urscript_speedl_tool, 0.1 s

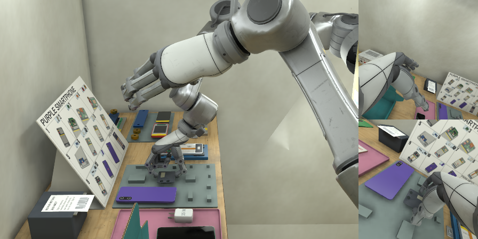R -63 635 1161, -3 99 -12, -100 -2 4, 31, tips 14 18 124, 16 84 125, 7 47 80, -11 43 71. L -38 212 720, -33 62 71, 89 -5 46, 104, tips 9 10 133, 25 -112 135, 7 -113 135, -11 -113 131. Base. Camera 653, -1 36 93, 100 4 0

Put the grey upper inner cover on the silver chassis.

speedl(in_tool([0.000, 0.000, 0.000, 0.00, 0.00, 0.00]), a=5) # right
rq_move(181) # right
set_thumb([0.000, 0.015, -0.010]) # right
set_index([0.000, -0.015, -0.013]) # right
set_middle([0.000, 0.000, 0.000]) # right
set_ring([0.000, 0.000, 0.000]) # right
speedl(in_tool([0.000, 0.000, 0.000, 0.00, 0.00, 0.00]), a=5) # left
rq_move(0) # left
set_thumb([0.000, 0.000, 0.000]) # left
set_index([0.000, 0.000, 0.000]) # left
set_middle([0.000, 0.000, 0.000]) # left
set_ring([0.000, 0.000, 0.000]) # left
set_base([0.000, 0.000, 0.00])
